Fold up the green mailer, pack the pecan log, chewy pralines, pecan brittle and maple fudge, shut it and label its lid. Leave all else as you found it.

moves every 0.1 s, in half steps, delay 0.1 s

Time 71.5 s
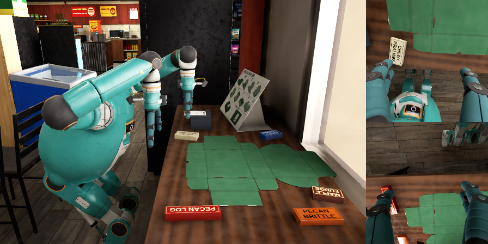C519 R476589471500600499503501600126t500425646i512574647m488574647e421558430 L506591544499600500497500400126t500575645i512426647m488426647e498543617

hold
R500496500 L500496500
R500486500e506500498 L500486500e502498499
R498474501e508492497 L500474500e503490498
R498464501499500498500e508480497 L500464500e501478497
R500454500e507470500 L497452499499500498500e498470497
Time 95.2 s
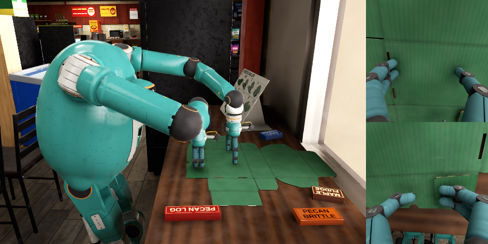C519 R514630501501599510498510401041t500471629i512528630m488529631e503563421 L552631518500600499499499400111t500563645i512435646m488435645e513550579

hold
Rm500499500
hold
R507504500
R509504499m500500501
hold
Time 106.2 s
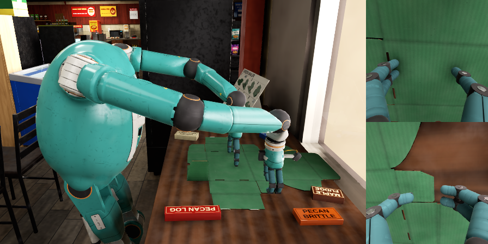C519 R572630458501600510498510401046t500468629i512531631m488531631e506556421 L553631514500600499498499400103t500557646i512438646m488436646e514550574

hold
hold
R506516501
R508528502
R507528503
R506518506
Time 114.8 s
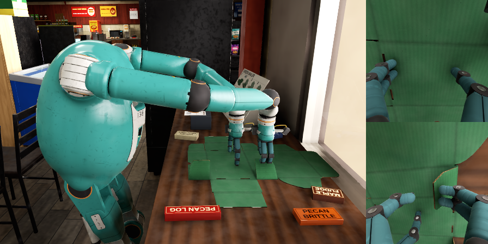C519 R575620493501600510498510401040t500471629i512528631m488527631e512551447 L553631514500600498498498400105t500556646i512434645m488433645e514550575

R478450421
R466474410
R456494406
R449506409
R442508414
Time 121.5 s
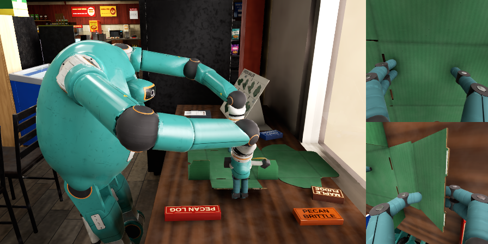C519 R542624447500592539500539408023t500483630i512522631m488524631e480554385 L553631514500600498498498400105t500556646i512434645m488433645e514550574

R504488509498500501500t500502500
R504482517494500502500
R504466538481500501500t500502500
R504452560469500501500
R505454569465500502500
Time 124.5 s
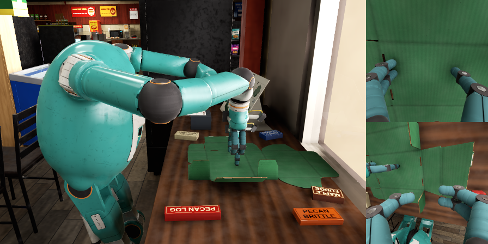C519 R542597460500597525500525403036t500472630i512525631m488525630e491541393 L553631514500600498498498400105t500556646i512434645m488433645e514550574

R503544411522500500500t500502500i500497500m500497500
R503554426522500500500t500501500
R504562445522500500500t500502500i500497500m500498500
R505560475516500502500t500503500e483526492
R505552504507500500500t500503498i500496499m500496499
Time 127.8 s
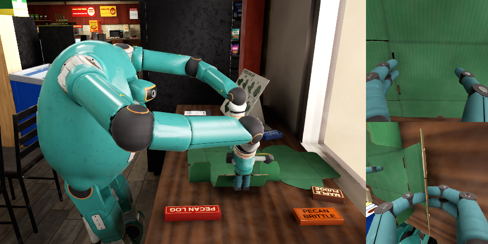C519 R543617445501588547500547412000t500491630i512505630m488506630e477552383 L553627514500600500499500400113t500565645i512435646m488435646e514548575

Li500499500
R499508498t500520483i500486491m500486491
hold
hold
R500506500
hold
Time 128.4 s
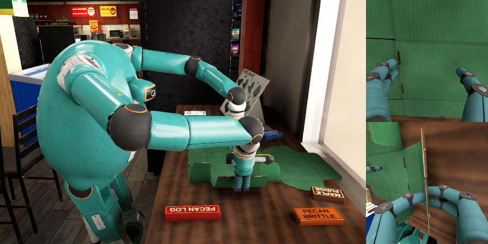C519 R543617444501588547500547412000t500491629i512505630m488506630e477552383 L553627515500600500499500400116t500567646i512434647m488434647e514548575

L497508499
hold
L498508501
hold
L500504500
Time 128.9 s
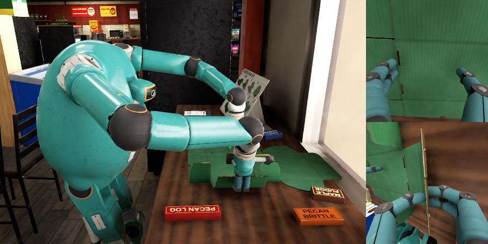C519 R543617444500588547500547412000t500491629i512505630m488506630e477552383 L553627515500600500499500400116t500567646i512434647m488434647e514548575

L501504497t500497500i500503500m500503500
L504508488500498500500t500490502i500507502m500506502
Rt500520482m500487492 L505510482498496501500t500497500i500503500m500503500
L503514486t500490501i500508501m500507501
L499516496t500480502i500516502m500515502
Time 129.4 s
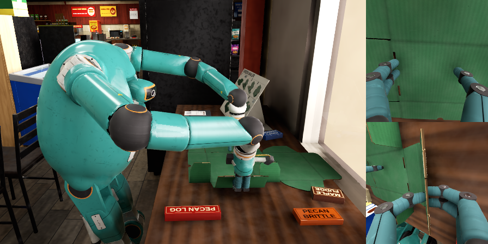C519 R543617444500588547500547412000t500491629i512505630m488506630e477552383 L553629513500600500501500400106t500561647i512438648m488438648e514549573

L500516500t500499500i500502500m500501500
L500516500t500510498i500493498m500494498
L498522501t500516497i500488497m500491497
L498524504t500509498i500489498m500491498
L499522506t500502500m500492499
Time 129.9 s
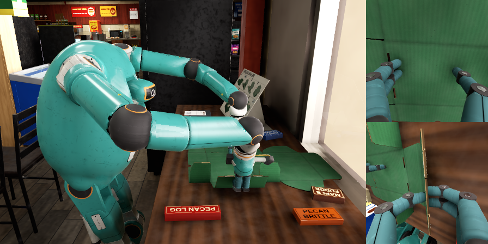C519 R543618444500588547500547412000t500491629i512505630m488506630e477552383 L554630511500600500501500400104t500562646i512440647m488442647e514550571

Li500499500m500492499
Li500502500m500491499
hold
R499498506496500501500 L499522510t500499500m500491500
R496490519481500501500 L499526510m500491499
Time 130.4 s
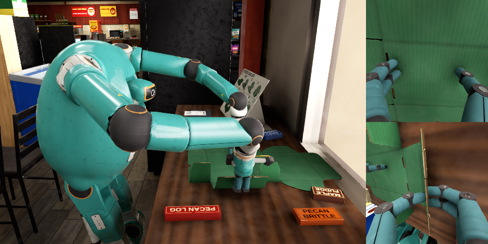C519 R543618444500588547500547412000t500491629i512505630m488506630e477552383 L554631511500600500501500400110t500565646i512436646m488439646e514550570

R493484533469498501500 L499528510i500501501
R494478545463498503500 L499532510m500494499
R496478551462500501500 L498534508m500498500
R499476559464500500500i500486492m500487493 Lm500504501
R499476566465498502500 L498536508m500506501
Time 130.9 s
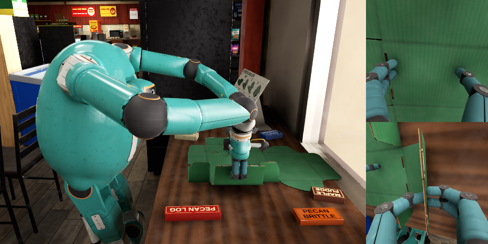C519 R542613450500597523500523403000t500491629i512506630m488506629e485547388 L554631511500600500500500400114t500564645i512435645m488431645e514551570

R499486563465498502500 Lt500499501i500503502m500506501
R498502554465500502500 Lm500507501
R497528538471500500500 Li500504502
R498542526478498500500t500521480 Lm500507501
R498534516 L498534508i500504503m500507502
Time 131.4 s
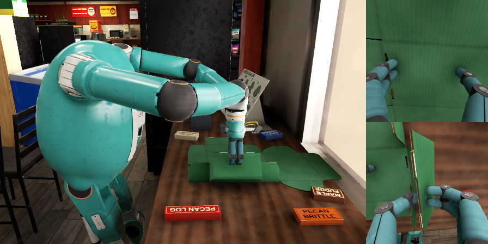C519 R542611461500600490500490400001t500490631i512507630m488508630e500544405 L554631511500600500500500400113t500565645i512436646m488434645e514551570

R498514511498500501500t500522477 Lt500497502m500507502
R498504508503500501500
Li500504502m500507502
R503502501500500500500
Rt500522476i500485493m500485494 Lt500497501
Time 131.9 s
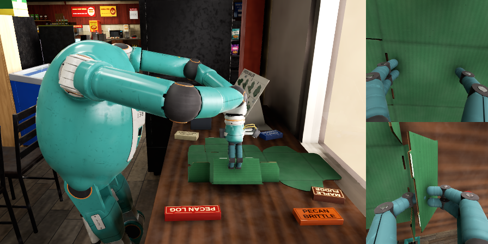C519 R542615462500599484500484401001t500489632i512508630m488508630e502546409 L554631511500600500500500400111t500565646i512436647m488436646e514550571

R503502505 Li500504502
hold
Rt500519483i500488495m500488495 Lt500496501
Rt500508494i500495498m500495498
Rt500499500i500501500m500500501 Li500505501
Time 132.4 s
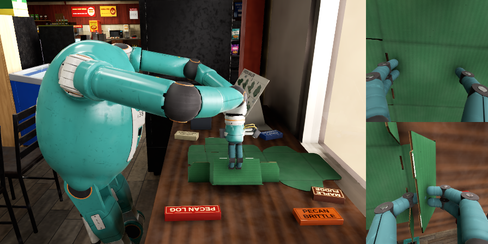C519 R542615461500598482500482402001t500490631i512508630m488508630e502545409 L554631511500600500500500400111t500565646i512436647m488437646e514550570

Rt500498500i500502500m500502500
Rt500497499i500503500m500503500
Rt500496499i500504500m500504500 Lt500495501
Rt500494498i500507500m500507500 Lm500506502
Rt500497499i500507501m500507501 Lt500494501
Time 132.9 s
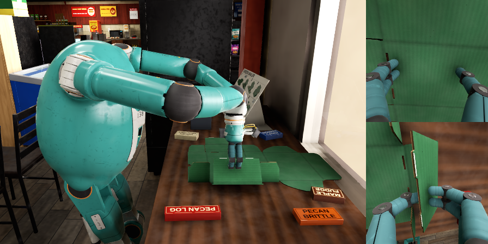C519 R542615462500599484500484401008t500486631i512511630m488511630e502546409 L554631511500600500500500400111t500565645i512437647m488437646e514551570

Rt500499499i500506501m500506501
Ri500504501m500504501
R503502501501500502500t500497499i500506500m500506500 L498538508
R499486503516500502500t500491500i500511500m500511500 Lt500494501
R495468503527500501500t500492500i500511499m500511499
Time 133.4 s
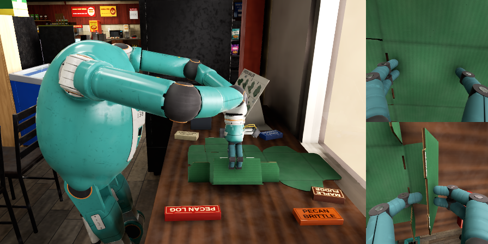C519 R542615462500599484500484401020t500483630i512520631m488520631e502546408 L554631511500600501500501400111t500565645i512437647m488437646e514551570

R497456492533502499500i500509499m500509499 Lt500493502i500505501
R500450483533502499500t500497500i500502500m500502500
R503440483534500501500t500492501i500503500m500503500
R504434495532498500500i500501501
R506456501522500500500t500495499m500501500 Lt500492502
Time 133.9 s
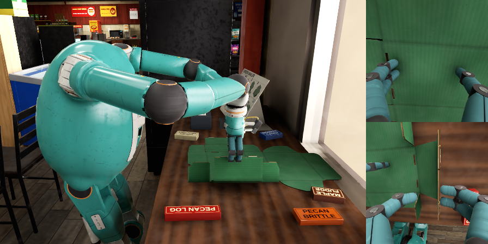C519 R540602460500599513500513401040t500473630i512530630m488530630e492542395 L554631511500600500500500400111t500565645i512437647m488437646e514551570

Rt500498499 Li500506501
R506502501501500502500
hold
R503502505t500498501i500502502m500502502 L498536508t500495503i500503502m500504503
R506498542t500495508i500511513m500511514 L498522508i500502502m500503503
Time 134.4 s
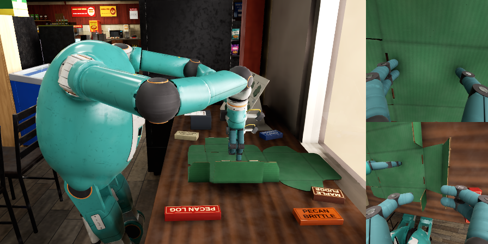C519 R540596460500597522500522403047t500468629i512531631m488532630e490540392 L554631511500600500500500400111t500565645i512437646m488437646e514551570

R509494585498500501500t500483516i500518515m500518516 L498506508t500492501i500507501m500507501
R510494609t500484514 L493490519t500487499i500511499m500510499
R506498609496500501500 L488474532494500499500t500489499i500509499m500508499
R499516592486500500500 L484460544t500493499i500509499m500509499
R496540573476500500500 L476466554493500500500t500496500i500511498m500511499
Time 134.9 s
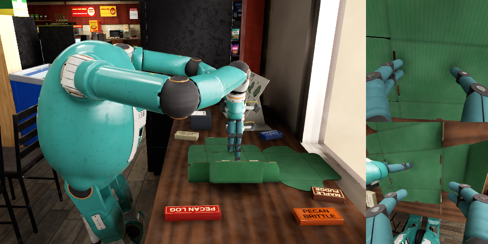C519 R542595478500598521500521402080t500452645i512549646m488549646e501541406 L553629514499600500501500400093t500556646i512445647m488445647e514548576

R496566548472500502500t500499499 L468478560492500503500t500496500i500512495m500511497
R496580527474500501500 L462488562494502502500t500494500i500512490m500512491
R497582509483500500500 L456498556496502501500t500492497i500513486m500513485
R497576502 L449504553497500502500t500492494i500504493m500510487
R499572498 L446510549497500502500t500492491i500503493m500503493
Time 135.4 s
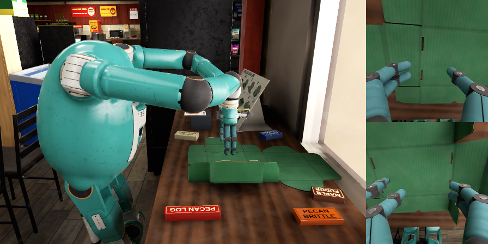C519 R541610492500600500500500400084t500449645i512550646m488550647e509546424 L544621530501600493500493400065t500546645i512465637m488464638e509543598

R499570498 L442514546t500490488i500502497m500501497
R499546498 L440518543t500488492i500502499m500502499
R500520500 L441518542497500502500t500484497i500510497m500510496
L444522535t500503502i500500499m500501500
R497504499 L451528528t500503497m500498501
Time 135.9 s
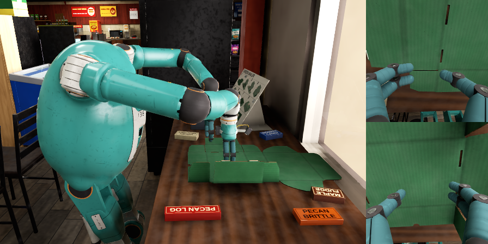C519 R541623492500600500500500400084t500449645i512550646m488550647e508552426 L529623542500600491500491400041t500529633i512470631m488471630e500542614

L460532522t500506498
L465534519t500501497
L471538515t500500498
L478538510
L486528505
